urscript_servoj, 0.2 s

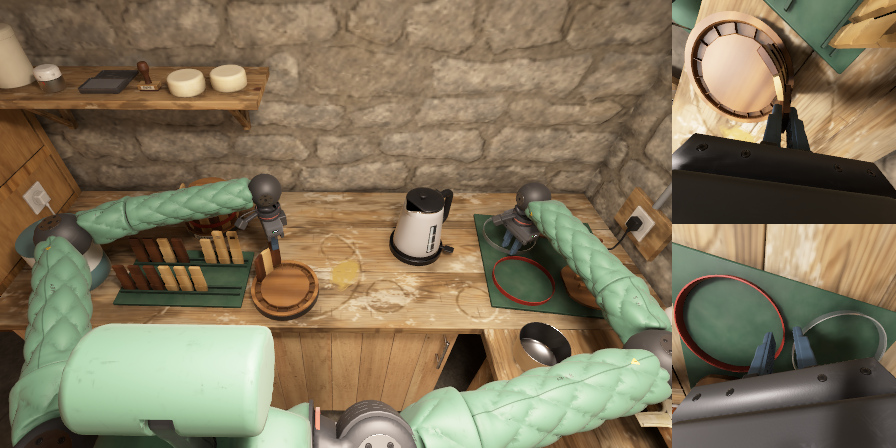R joints 120 82 -124 88 -86 86 -103, 681 -775 982, 0 0 -100, 95 31 0, 26. L joints 92 28 -85 110 93 -94 12, 682 -29 1040, 0 0 -100, 94 34 0, 8. Torso joints 643. Base. Camera -91 -176 1873, 71 -4 -70, -5 -100 0
servoj([2.0958, 1.4338, -2.1558, 1.5394, -1.5086, 1.5005, -1.8054]) # right
rq_move(195) # right
servoj([1.6046, 0.4875, -1.4913, 1.9122, 1.6275, -1.6459, 0.2037]) # left
rq_move(236) # left
set_torso([0.643])
set_base([0.000, 0.000, 0.0000])

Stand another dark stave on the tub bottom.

servoj([1.6024, 0.4861, -1.4923, 1.9175, 1.6254, -1.6445, 0.2104]) # left
rq_move(254) # left
set_base([0.000, 0.000, 0.0001])
